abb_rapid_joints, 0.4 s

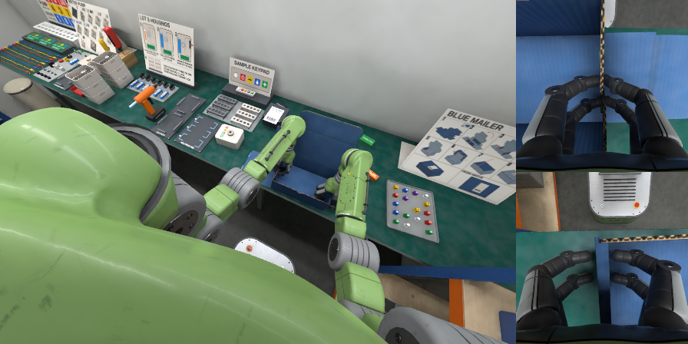R joints -9 -4 52 47 122 148 39, 443 -127 19, -31 0 -95, -1 100 0, 24, tips 18 -20 131, 18 20 130, -18 20 131, -18 -20 131. L joints -9 2 53 41 56 -141 -26, 486 124 34, -24 1 -97, 1 100 1, 0, tips 18 5 145, 18 -8 140, -18 -4 141, -18 10 143. Torso joints 735. Base. Camera 89 30 763, 42 22 -88, 46 -89 0
T_ROB_R: MoveAbsJ [-9.2,-3.8,52.0,46.8,122.4,148.4,38.8], vmax, fine, tool0;
T_ROB_R: g_MoveTo 24.1;
T_ROB_R: Set_thumb [18.3,-20.0,130.6];
T_ROB_R: Set_index [18.4,20.1,130.3];
T_ROB_R: Set_middle [-18.4,20.2,130.6];
T_ROB_R: Set_ring [-18.4,-20.1,130.9];
T_ROB_L: MoveAbsJ [-9.2,1.8,52.7,41.2,56.2,-140.5,-26.5], vmax, fine, tool0;
T_ROB_L: g_MoveTo 0.0;
T_ROB_L: Set_thumb [18.3,5.2,144.7];
T_ROB_L: Set_index [18.4,-7.6,139.9];
T_ROB_L: Set_middle [-18.4,-3.8,141.3];
T_ROB_L: Set_ring [-18.4,9.7,142.7];
Set_torso [735.0];
Set_base [0.0,0.0,0.0];

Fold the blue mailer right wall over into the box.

T_ROB_R: MoveAbsJ [-9.8,-5.6,51.8,54.1,124.5,144.0,41.7], vmax, fine, tool0;
T_ROB_R: g_MoveTo 26.0;
T_ROB_R: Set_thumb [18.3,-20.2,130.6];
T_ROB_R: Set_index [18.4,20.5,130.2];
T_ROB_R: Set_middle [-18.4,21.2,130.6];
T_ROB_R: Set_ring [-18.4,-21.1,130.9];
T_ROB_L: MoveAbsJ [-9.2,1.9,52.0,41.3,55.9,-139.9,-27.0], vmax, fine, tool0;
T_ROB_L: Set_thumb [18.3,6.2,144.7];
T_ROB_L: Set_index [18.4,-8.7,140.0];
T_ROB_L: Set_middle [-18.4,-4.9,141.4];
T_ROB_L: Set_ring [-18.4,10.9,142.7];
Set_base [0.2,0.0,0.0];
